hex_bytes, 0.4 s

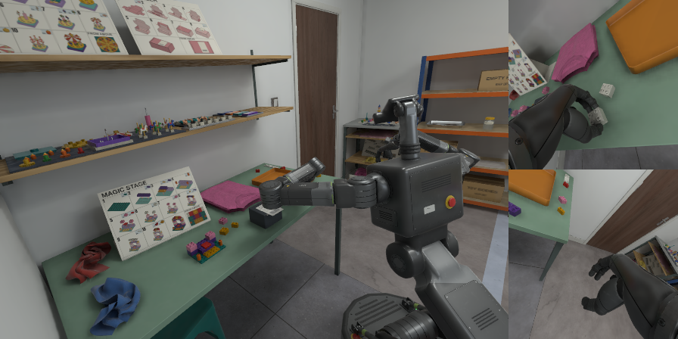R 699 515 1327, 0 100 0, -35 0 94, 44, tips 15 17 125, 24 76 125, 6 76 125, -10 40 66, -21 39 60. L 166 602 1150, 0 100 0, 90 0 -44, 26, tips 15 -25 124, 24 -67 125, 6 -66 125, -10 -40 61, -21 -40 55. Base. Camera 648, -3 34 94, 100 9 0

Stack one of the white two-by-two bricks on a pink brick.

8008008008008008008AE80080080080080080080080080080080080080080080052265D58F80780188CE138008008008008008008008008008018017EC7FC7EF7E5800800800
